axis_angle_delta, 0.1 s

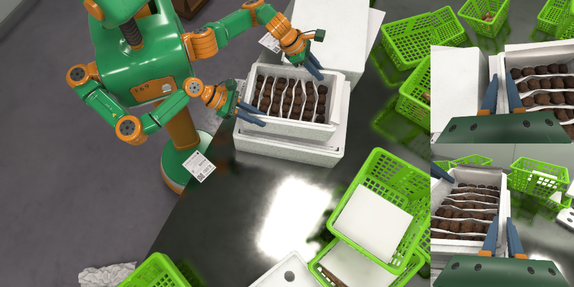R 312 281 201, 44 73 -53, 86 -52 0, 16. L 223 505 201, 32 54 -78, 86 -52 -1, 16. Camera 706 101 1011, -41 3 -91, 29 95 -10

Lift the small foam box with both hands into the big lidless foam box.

right position: 0.1 0.2 -0.7; rotation: -0.03 0.03 -1.00 1.2; gripper: 1.0
left position: 0.1 0.2 -0.8; rotation: -0.03 0.04 -1.00 1.5; gripper: 0.8
